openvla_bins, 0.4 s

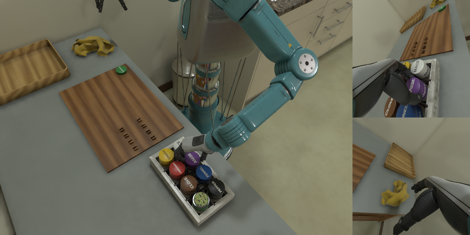R -298 -510 1199, 0 62 79, -99 9 -7, 96, tips 15 -12 123, 21 106 124, 4 106 125. L 53 135 866, -2 63 78, 99 13 -8, 44, tips 15 -16 124, 21 -74 125, 5 -75 125. Base. Camera 841, 0 -62 -79

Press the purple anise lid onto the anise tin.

128 128 128 128 128 128 255 128 128 128 128 128 128 128 128 128 128 125 124 128 128 128 126 127 149 132 128 117 130 128 120 129 128 128 128
